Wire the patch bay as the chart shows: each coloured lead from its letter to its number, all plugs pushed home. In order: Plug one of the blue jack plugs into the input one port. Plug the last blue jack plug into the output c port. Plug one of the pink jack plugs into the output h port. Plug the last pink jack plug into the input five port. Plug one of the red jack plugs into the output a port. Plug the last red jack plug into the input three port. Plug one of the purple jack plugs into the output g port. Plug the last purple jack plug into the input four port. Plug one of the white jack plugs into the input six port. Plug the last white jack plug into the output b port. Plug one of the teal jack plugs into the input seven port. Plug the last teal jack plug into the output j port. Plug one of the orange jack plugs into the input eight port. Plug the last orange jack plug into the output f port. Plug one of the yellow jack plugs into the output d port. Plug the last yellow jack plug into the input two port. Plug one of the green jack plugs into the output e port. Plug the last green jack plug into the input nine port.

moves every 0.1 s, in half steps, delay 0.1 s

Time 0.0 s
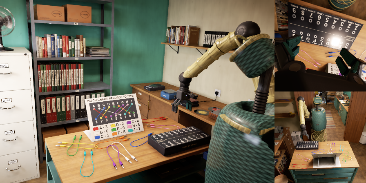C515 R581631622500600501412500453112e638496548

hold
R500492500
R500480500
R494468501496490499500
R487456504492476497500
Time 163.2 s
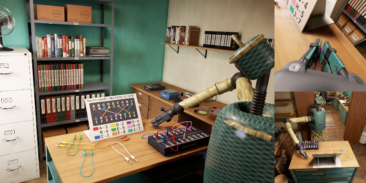C515 R542674674425565516522500598012e673566617

R498398500498500488500
R496390499497502481500e443370451
R496390497494502473500e422364439
R499400496491502466500e403372432
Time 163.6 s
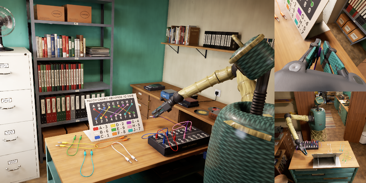C515 R541652673433572515522500598012e662540607

R499414494490502460500e391388430
R499426492490504458500
R502438486489506454500
R506446475488506449500
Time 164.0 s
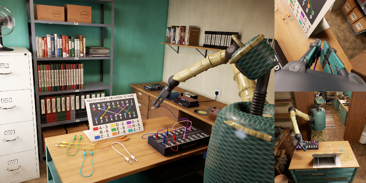C515 R542634672456589510524501597012e639519592

R516456452486508449500
R529466430485512451500e403450424
R543480409488514462500e437452425
R548494398490514470500e463452427
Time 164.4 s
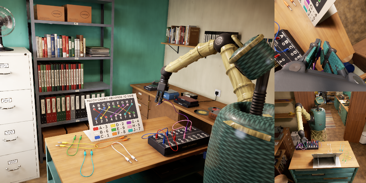C515 R547626660490599503532500595012e620508576

R551500393492514476500
R548502390489512478500
R548506390487512478500e477468438
R545508394486510474500e472476445
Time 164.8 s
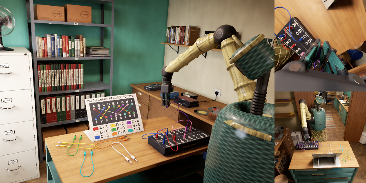C515 R558626637507600497541500591012e615498560

R545514396481508467500e453488452
R540518401478508460500e428504458
R534526412477506456500e384522452
R528534423475504456500e349542444
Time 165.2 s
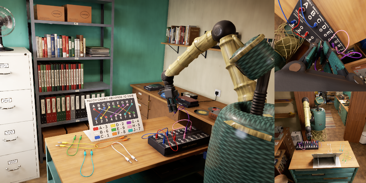C515 R568629615531594484547500588012e600498549

R520544438478502462500e362554462
R515550456483500469500e402554491
R512550474489500480500
R508546487494502489500
